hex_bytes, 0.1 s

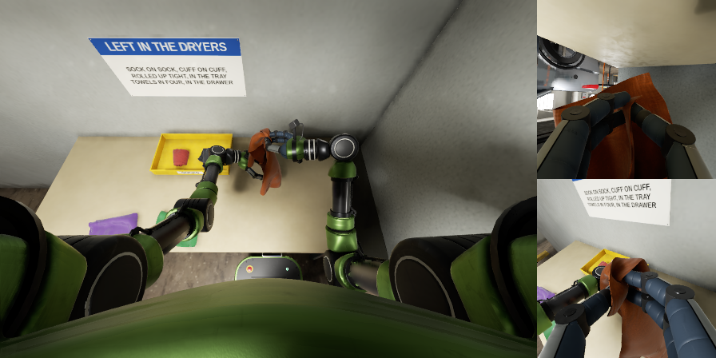R 7 522 415, -64 43 64, 75 16 65, 0, tips 0 -8 146, 12 6 147, -12 6 147. L -13 806 428, 79 37 -49, 53 0 85, 0, tips 0 5 146, 12 -4 147, -12 -4 147. Base. Head 0 63. Camera 1784, 0 89 45, 100 0 0

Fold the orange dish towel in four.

7FF82B7F07D87F588CFFF8008008008008008008008008007F77E27B87BA867816FFC800800800800800800800800800800800800800800
